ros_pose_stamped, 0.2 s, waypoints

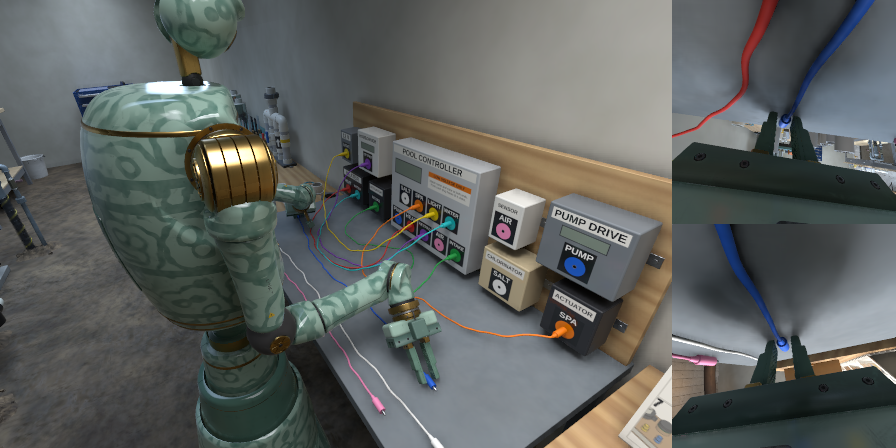R 328 -369 16, -7 -71 -70, 100 -10 -1, 21. L 376 470 16, 14 71 -69, -98 20 2, 20. Base. Camera -37 -734 655, 38 79 -48, 89 -46 -6
right_pose: {position: {x: 0.3280, y: -0.3687, z: 0.0156}, orientation: {x: 0.682, y: 0.622, z: -0.288, w: 0.256}}
right_gripper: {position: 0.0206}
left_pose: {position: {x: 0.3758, y: 0.4695, z: 0.0157}, orientation: {x: -0.578, y: 0.715, z: 0.253, w: 0.300}}
left_gripper: {position: 0.0199}
base: {forward: 0.0000, left: 0.0000, turn_left: 0.000}

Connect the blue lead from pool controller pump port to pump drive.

right_pose: {position: {x: 0.3282, y: -0.3687, z: 0.0144}, orientation: {x: 0.682, y: 0.624, z: -0.287, w: 0.252}}
right_gripper: {position: 0.0000}
left_pose: {position: {x: 0.3769, y: 0.4736, z: 0.0158}, orientation: {x: -0.578, y: 0.717, z: 0.253, w: 0.296}}
left_gripper: {position: 0.0000}
base: {forward: 0.0002, left: 0.0000, turn_left: -0.001}
